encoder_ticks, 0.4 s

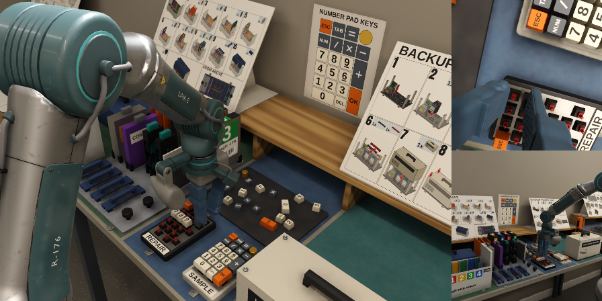R joints -27 23 110 0 48 -68, 469 227 51, -1 0 -100, -100 -9 1, 20. Torso joints 41. Base. Camera 72 -344 699, 52 64 -57, 78 -63 0
1737,2305,3302,2050,2591,1276,20,41,0,0,2048

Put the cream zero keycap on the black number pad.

1791,2359,3185,2064,2672,1367,21,41,0,0,2048
